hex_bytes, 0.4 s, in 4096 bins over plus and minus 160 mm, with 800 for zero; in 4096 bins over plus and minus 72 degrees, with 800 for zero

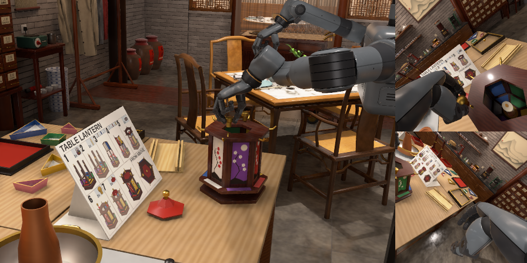R 300 311 1881, 1 100 0, -100 1 -9, 40, tips 17 19 124, 26 75 125, 6 75 125, -13 40 67. L 113 423 1323, 1 100 0, 98 -1 -18, 17, tips 17 -31 123, 25 -65 125, 6 -63 123, -14 -43 56. Base. Camera 712, 1 33 94, 100 -3 0

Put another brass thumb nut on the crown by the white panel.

80080080080080080095A8008008008008008008008008008008008007FA80E87A80A810800FB1800800800800800800800800800800800800800800800
